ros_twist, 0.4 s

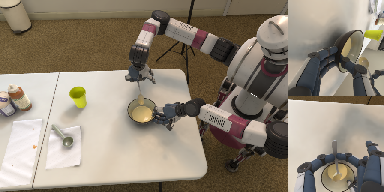R 547 -486 140, -17 -19 -97, -80 61 2, 2, tips 0 -12 128, 23 82 143, 0 8 132, -23 82 143. L 606 -311 56, 24 -66 -71, 24 -67 70, 2, tips 0 11 144, 23 -5 145, 0 -9 146, -23 -6 146. Camera 1088 12 967, -47 -39 -79, -66 75 2

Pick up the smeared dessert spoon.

right_twist: {linear: {x: -0.024, y: -0.028, z: -0.013}, angular: {x: 0.10, y: -0.06, z: -0.02}}
right_gripper: {position: 0.000}
right_thumb: {thumb_x: 0.000, thumb_y: -0.003, thumb_z: 0.003}
right_index: {index_x: 0.000, index_y: 0.010, index_z: -0.005}
right_middle: {middle_x: 0.000, middle_y: 0.002, middle_z: 0.003}
right_ring: {ring_x: 0.000, ring_y: 0.012, ring_z: -0.008}
left_twist: {linear: {x: 0.000, y: 0.000, z: 0.000}, angular: {x: 0.00, y: 0.00, z: 0.00}}
left_gripper: {position: 0.000}
left_thumb: {thumb_x: 0.000, thumb_y: 0.000, thumb_z: 0.000}
left_index: {index_x: 0.000, index_y: 0.000, index_z: 0.000}
left_middle: {middle_x: 0.000, middle_y: 0.000, middle_z: 0.000}
left_ring: {ring_x: 0.000, ring_y: 0.000, ring_z: 0.000}
